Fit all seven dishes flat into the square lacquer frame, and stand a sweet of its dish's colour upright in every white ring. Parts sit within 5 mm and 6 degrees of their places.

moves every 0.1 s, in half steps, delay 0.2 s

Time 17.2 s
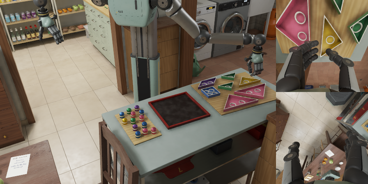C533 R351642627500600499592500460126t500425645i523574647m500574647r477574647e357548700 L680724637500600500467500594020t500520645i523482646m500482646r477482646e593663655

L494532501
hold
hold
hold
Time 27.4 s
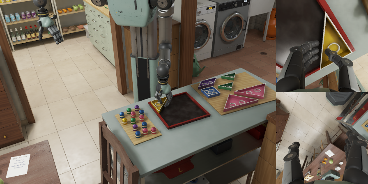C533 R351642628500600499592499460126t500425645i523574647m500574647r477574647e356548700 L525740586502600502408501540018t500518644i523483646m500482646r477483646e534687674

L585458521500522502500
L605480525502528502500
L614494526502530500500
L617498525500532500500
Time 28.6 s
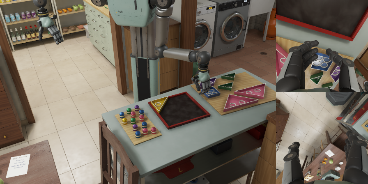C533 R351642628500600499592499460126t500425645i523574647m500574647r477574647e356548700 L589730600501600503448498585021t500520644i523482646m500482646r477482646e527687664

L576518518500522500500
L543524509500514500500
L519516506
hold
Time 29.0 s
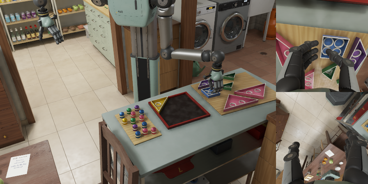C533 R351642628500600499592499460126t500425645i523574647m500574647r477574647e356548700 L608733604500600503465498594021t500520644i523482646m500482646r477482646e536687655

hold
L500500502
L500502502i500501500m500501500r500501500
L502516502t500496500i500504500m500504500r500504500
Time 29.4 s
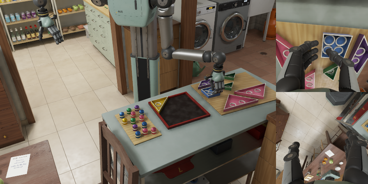C533 R351642628500600499592499460126t500425645i523574647m500574647r477574647e356548700 L610734604500600503467498594021t500520644i523482646m500482646r477482646e538687655

L502530504
L502532504i500504500m500504500r500504500
L500524502t500496500i500504500m500504500r500504500
L500512502i500504500m500504500r500504500
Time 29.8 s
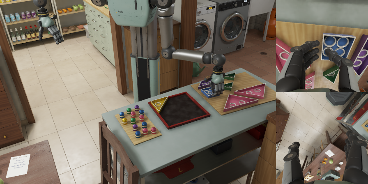C533 R351642628500600499592499460126t500425645i523574647m500574647r477574647e356548700 L610739604500600503467498594015t500517644i523485646m500485646r477485646e539687656

Lt500496500i500504500m500504500r500504500
Lt500496500i500504500m500504500r500504500
Li500505500m500504500r500504500
Lt500496500i500505500m500504500r500504500
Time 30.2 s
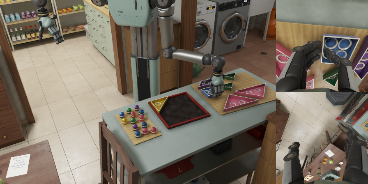C533 R351642628500600499592499460126t500425645i523574647m500574647r477574647e356548700 L610741604500600503466498594007t500514644i523489646m500489646r477489646e539687657

Li500505500m500504500r500504500
Lt500501500i500501500m500499500r500499500
Lt500490495i500505497m500505497r500505497
Lt500479489i500510495m500510495r500511495
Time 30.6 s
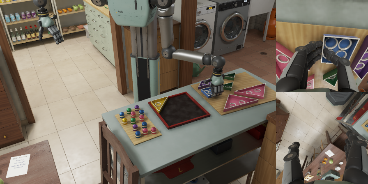C533 R351642628500600499592499460126t500425645i523574647m500574647r477574647e356548700 L610741604500600503467498594001t500511645i523493647m500493647r477493647e539687657

Lt500472483i500515493m500515493r500515493
Li500514493
Li500515492r500515493
L500490502
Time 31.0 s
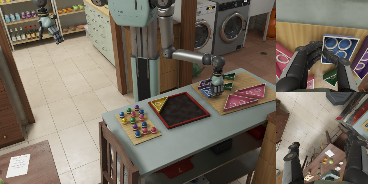C533 R351642628500600499592499460126t500425645i523574647m500574647r477574647e356548700 L610741604500600503467498594000t500509644i523494646m500494645r477494646e539687657

L500482502i500515493
L502472502m500514493
L502464502
L500466500
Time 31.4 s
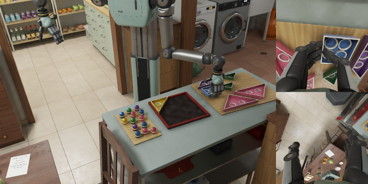C533 R351642628500600499592499460126t500425645i523574647m500574647r477574647e357548700 L610739604500600502467498594000t500509644i523494646m500494646r477494646e539687657

L500472500
L500482502
hold
hold
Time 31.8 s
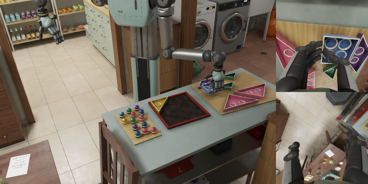C533 R351642628500600499592499460126t500425645i523574647m500574647r477574647e357548700 L610732604501600502466498594000t500509644i523494646m500494645r477494646e538687655

hold
hold
L483486490500494500500
L459476476500484500500
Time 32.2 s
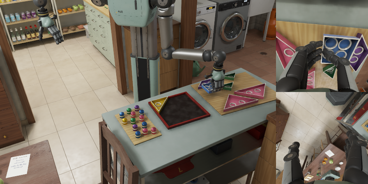C533 R351642628500600499592499460126t500425645i523574647m500574647r477574647e357548700 L610732604500600502466498594000t500509644i523494646m500494645r477494646e538687655

L429480460500474500500
L403488446500466502500
L393494439500462502500
L390496438500462500500
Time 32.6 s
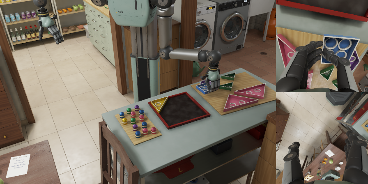C533 R351642628500600499592500460126t500425645i523574647m500574647r477574647e357548700 L598729598500600502453498588000t500509644i523494646m500494645r477494646e535687656

L391498440500462500500
L391498440500462502500
L393498439500462502500
L394498437500462502500
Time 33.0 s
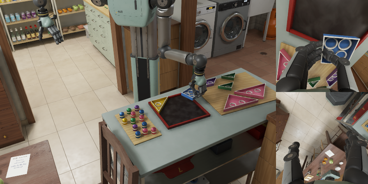C533 R351642628500600499592499460126t500425645i523574647m500574647r477574647e357548700 L574728584500600502430498571000t500509644i523494646m500494645r477494646e532687660

L395500439498462502500
L399506443498464502500
L427516460500474500500
L457524475500482500500
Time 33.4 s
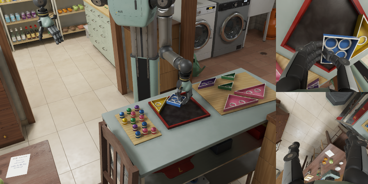C533 R351642627500600499592499460126t500425645i523574647m500574647r477574647e357548700 L550729570499600502413498549000t500509644i523494646m500494645r477494646e534687657

L483516490
L498504498498498502500
hold
hold
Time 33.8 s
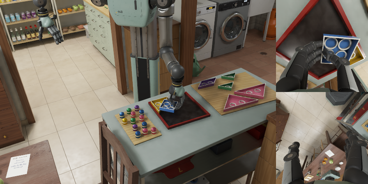C533 R351642627500600499592499460126t500425645i523574647m500574647r477574647e356548701 L542733565499600502408499539000t500509644i523494646m500494645r477494646e534686653

L502500502
L502504502
L504506504500500502500
L504508504
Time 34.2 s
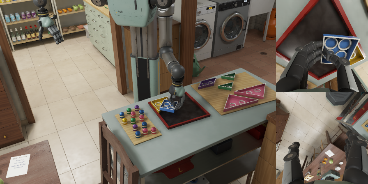C533 R351642628500600499592499460126t500425645i523574647m500574647r477574647e356548700 L542733565499600502408498539000t500509644i523494646m500494645r477494646e534686653

L502510502
L500510502
L500508502
L500508502
